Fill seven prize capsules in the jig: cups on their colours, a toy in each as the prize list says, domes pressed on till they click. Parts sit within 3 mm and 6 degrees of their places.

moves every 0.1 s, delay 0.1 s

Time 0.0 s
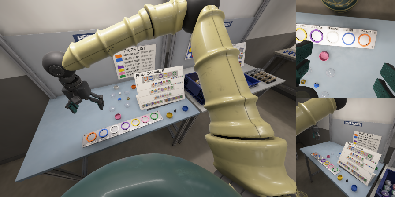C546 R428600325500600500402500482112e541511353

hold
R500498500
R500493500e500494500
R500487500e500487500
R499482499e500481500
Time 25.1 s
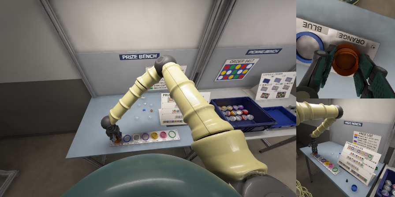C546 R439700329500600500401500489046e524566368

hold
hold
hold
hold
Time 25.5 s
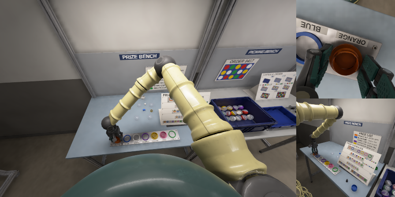C546 R439700329500600500401500489058e524567368

R500489500
R501476503500500500508
R506466516
R513465531500500500500
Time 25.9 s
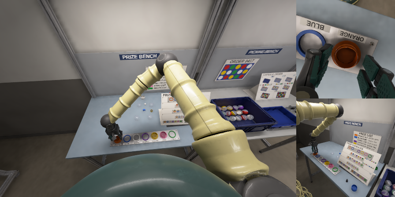C546 R440691332500600500401500489066e528560368

R519472547
R523483557
R525491561
R525496562
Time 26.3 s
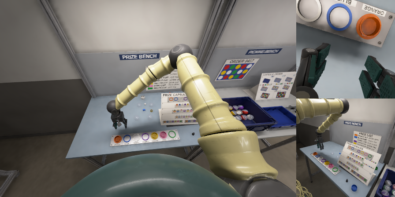C546 R449682355500600500401500489066e545554370

R524500562
R524502562
R523504561
R523505562
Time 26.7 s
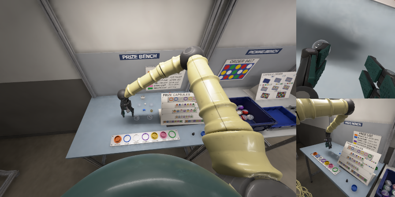C546 R458683379500600499401500489066e556557371

R523505562
R523504562
R523502563
R523500563
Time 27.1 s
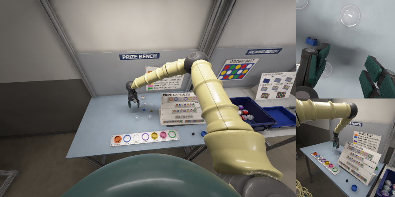C546 R469685410500600499401500489066e565565372

R523499562
R523499561
R522501559
R520502554
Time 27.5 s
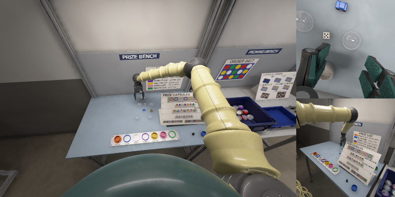C546 R479685437500600499401500489066e565574372

R515504541
R509506525
R503504511
hold
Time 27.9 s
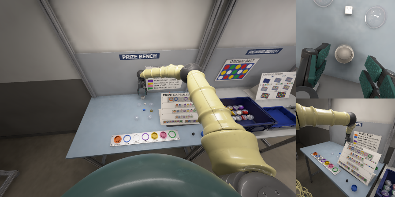C546 R484687450500600499401500489066e562580372

R498500499
hold
hold
hold
hold
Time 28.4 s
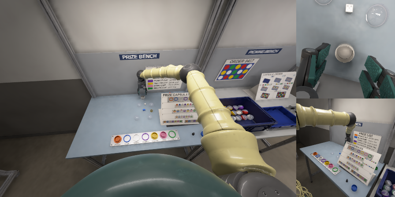C546 R484687450500600500401500489066e562580373

R499499500
hold
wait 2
R500510500
R501521501
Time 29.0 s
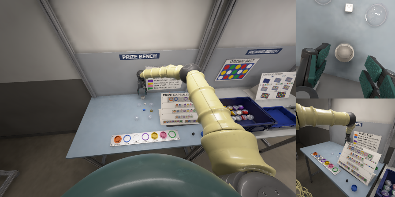C546 R484687450500600500401500489066e562580373

R501527502
R500525503
R500523500
R500518499
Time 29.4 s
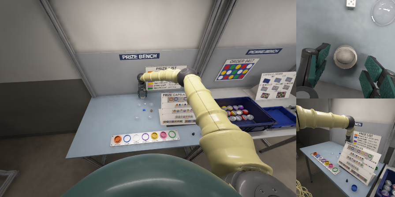C546 R484698451500600499401500489066e558589372

R500511499
hold
hold
hold
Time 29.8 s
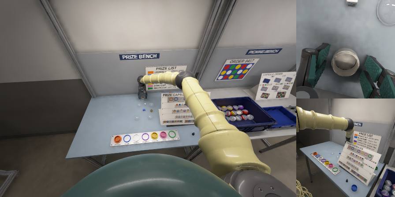C546 R484702451500600500401500489066e558591372

hold
R499500500500500500476
hold
hold
hold
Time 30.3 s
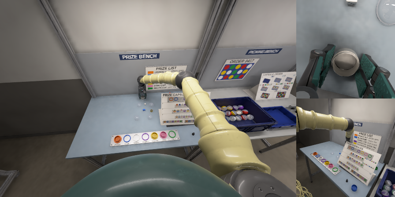C546 R484702451500600500401500489046e557591372

R500498500
R500490500500500500496
R500479498
R499467487
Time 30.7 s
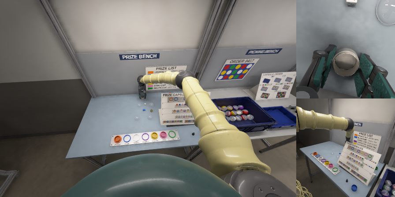C546 R484700451500600500401500489045e559588372

R498461473
R497466458e526459498
R496476446e525461496
R495485439
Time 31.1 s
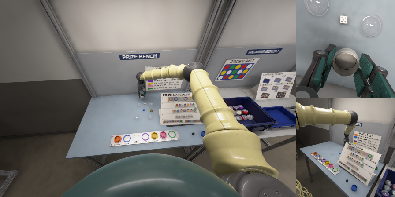C546 R483685437500600501401500489045e570570372

R496490438
R495495437
R495498437
R495501436
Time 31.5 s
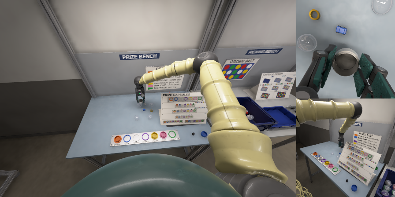C546 R481681410500600501401500489045e577560370

R495502436
R495502436
R495501436
R495501437
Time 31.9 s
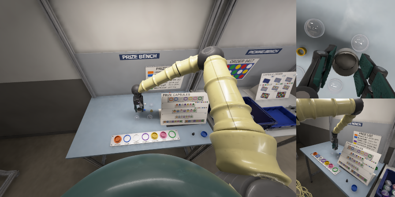C546 R480682383500600501401500489045e577554369

R495502437
R495503436
R495504437
R495505441
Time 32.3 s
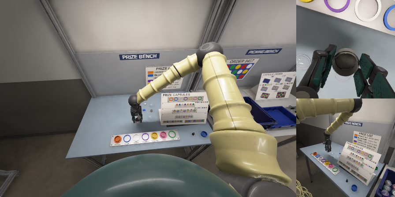C546 R478683355500600501401500489045e571551369

R496506447e483507503
R497507461
R498508475
R499505488
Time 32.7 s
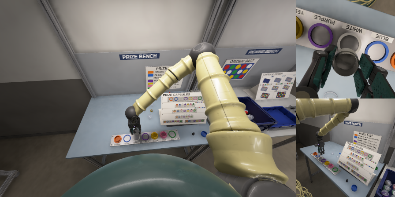C546 R477685335500600500401500489045e564554370

hold
hold
hold
hold
R499510500
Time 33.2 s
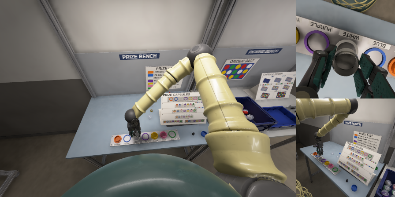C546 R477686334500600500401500489045e564554370

R499521499
R499524499
R500522499
R500518500
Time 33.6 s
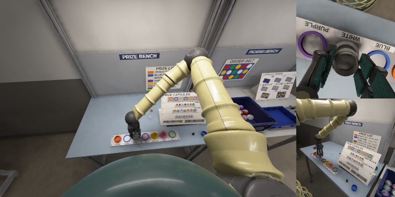C546 R476694333500600500401500489045e562560371

R500515500500500501513e501514502
R500509500e501509501
Re500504500
R500500499
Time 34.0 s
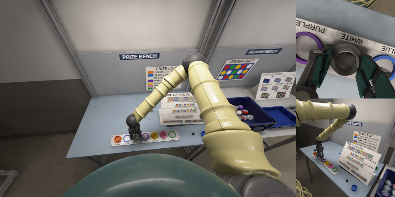C546 R476700333500600500401500489058e561565372

hold
hold
hold
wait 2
R500489500
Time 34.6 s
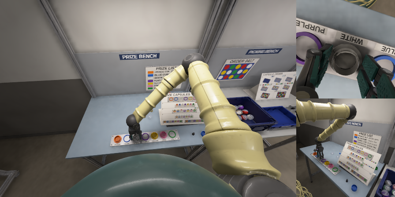C546 R477700333500600500401500489058e561565372

R503476500500500500508
R517466501
R534464502e543467491
R551472503e558474487
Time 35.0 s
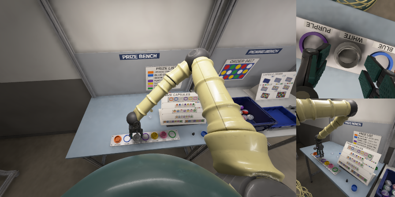C546 R482689334499600500401499489066e572554370

R563483503e567481483
R567492503e568486479
R567496503e568488475
R567500503e568492471
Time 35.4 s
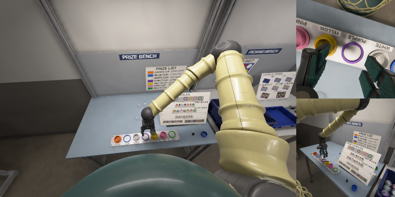C546 R508683336499600500401499489066e601547361

R567502503e568496466
R568504503e567498461
R568505503e564497457
R567504503e561497452
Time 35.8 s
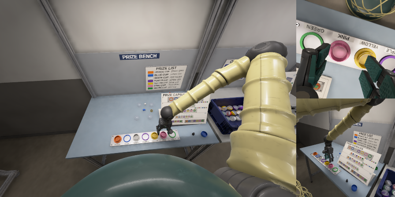C546 R538683338499600500401499489066e632546344

R566503503e559499447
R566502503e556500443
R565501504e552500440
R557501503e541503446
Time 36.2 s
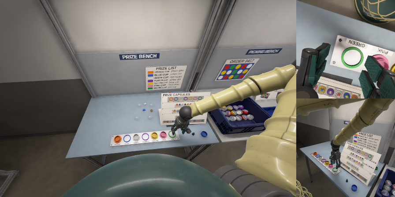C546 R567685340499600500401499489066e658546319

R546500502e531504454
R541500502
R541500502e513489470
R542500502500500499500e495466489
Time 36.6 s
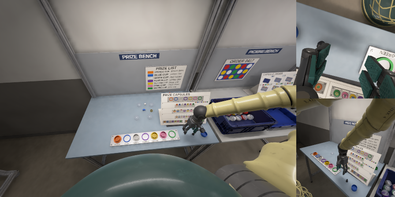C546 R587684341499600500401499489066e669546300

R544500503e483453501
R548500504
R555501504
R552503502
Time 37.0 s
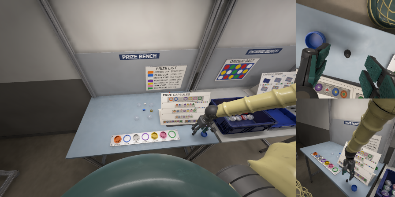C546 R604685342499600500401499489066e665532298

R538506501e489483506
R521506501e487487513
hold
hold
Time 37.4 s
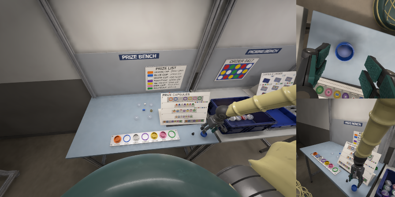C546 R621687343499600500401499489066e660525298

R498498498
R499499499
R500506501
R500516501
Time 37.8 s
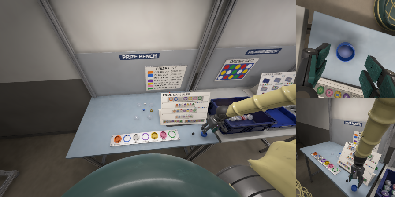C546 R622687344500600500401500489066e662525300

R499523499
R499525499
R499524499
R498521499e510526500
